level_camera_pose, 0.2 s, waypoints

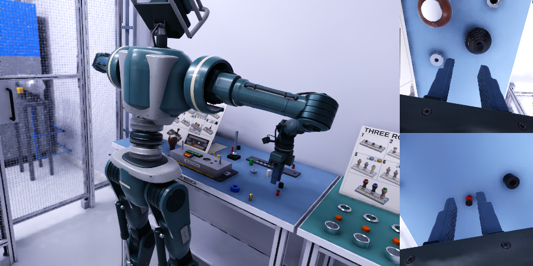R 333 478 984, -5 100 1, 64 2 77, 28. L -183 417 1376, 1 100 -1, -76 0 -65, 33. Base. Camera 540, 2 30 95, 100 -8 0
R583619496495600501564502577028 L454604594501600499424500435033 B500500500

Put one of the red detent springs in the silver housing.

R585621493499600500564500577028
